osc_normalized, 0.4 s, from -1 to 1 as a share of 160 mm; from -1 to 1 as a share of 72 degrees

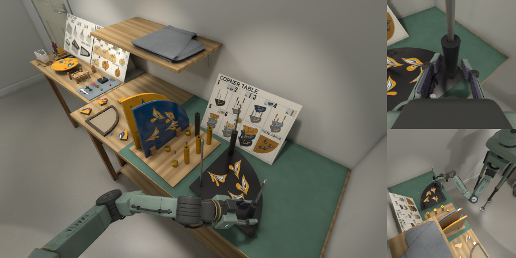R 695 -430 904, 51 -66 -56, -79 -61 -1, 44. Base. Camera 353 -385 1604, 64 30 -71, 42 -91 0

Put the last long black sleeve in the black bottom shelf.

[-0.117, 0.478, 0.195, -0.022, -0.002, 0.076, 0.27, 0.000, 0.000, 0.000]
